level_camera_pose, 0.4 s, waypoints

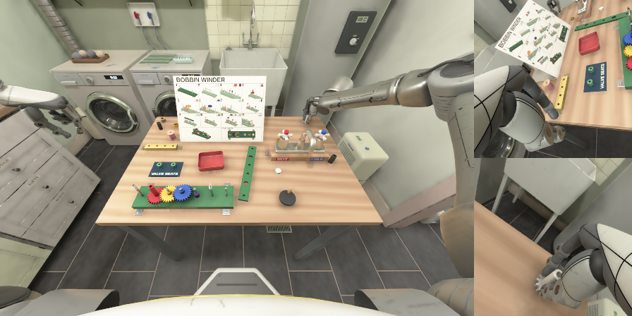R 367 479 701, 0 100 0, -1 0 100, 10, tips 16 36 135, 26 62 135, 7 63 135, -11 43 72. L -508 309 384, 1 100 0, -82 1 -58, 5, tips 16 -36 134, 17 -66 135, 7 -47 80, -11 -44 71. Base. Head 0 48. Camera 511, 0 75 67, 100 0 0
R592620425500600500499500600010t500500500i500500500m500500500r500500500 L373577346501600500418501442005t500500500i500500500m500500500r500500500 B500500500 E500500

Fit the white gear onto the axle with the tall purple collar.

R586603421500600500479500598000t501508498i500498500m500497499r500500498 Li501500500
